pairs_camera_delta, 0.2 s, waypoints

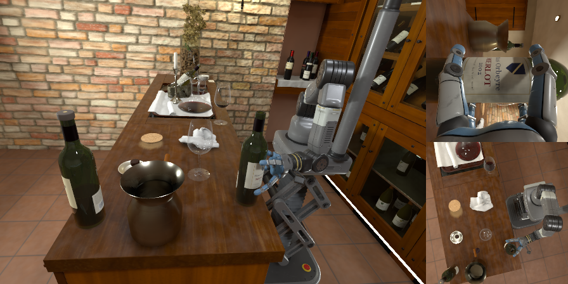R 120 80 694, -95 8 -29, -17 -95 27, 126, tips 0 -73 123, 73 0 123, 0 73 123, -73 0 123. Camera 1432, 7 -89 -46

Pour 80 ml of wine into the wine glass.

position x=-17 y=+2 z=-6 rotation rx=+0.0 ry=-0.1 rz=-0.1 thumb thumb_x=+0 thumb_y=+0 thumb_z=+0 index index_x=+0 index_y=+0 index_z=+0 middle middle_x=+0 middle_y=+0 middle_z=+0 ring ring_x=+0 ring_y=+0 ring_z=+0
